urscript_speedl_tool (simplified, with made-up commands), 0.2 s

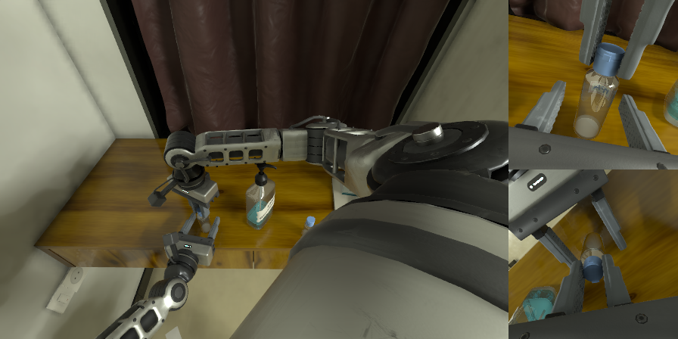R -143 484 328, 0 100 0, -88 0 48, 21. L -143 539 333, 18 18 97, 98 0 -18, 62. Base. Head -48 45. Camera 1338, 0 71 71, 100 0 0

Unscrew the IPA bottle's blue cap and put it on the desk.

right: speedl(in_tool([0.000, 0.000, 0.000, 0.00, 0.00, 0.00]), a=5)
right: rq_move(229)
left: speedl(in_tool([-0.004, 0.005, 0.003, 0.00, 0.00, 0.00]), a=5)
left: rq_move(111)
set_base([0.000, 0.000, 0.00])
set_head([0.00, 0.00])
